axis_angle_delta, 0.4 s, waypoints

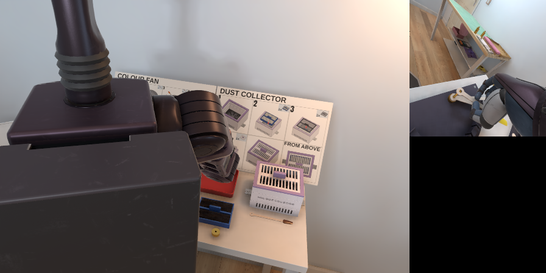R 389 33 41, -2 5 -100, -7 100 5, 0, tips 15 30 91, 17 46 92, 6 37 53, -8 34 48, -18 31 46. Base. Camera -360 -62 722, 81 -22 -55, -23 -97 5

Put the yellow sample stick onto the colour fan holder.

position: 0.0 0.0 -1.4; thumb: 0.1 0.5 -0.2; index: 0.0 -0.5 -0.3; middle: 0.0 0.0 0.0; ring: 0.0 0.0 0.0; little: 0.0 0.0 0.0
base: 0.0 0.0 0.0
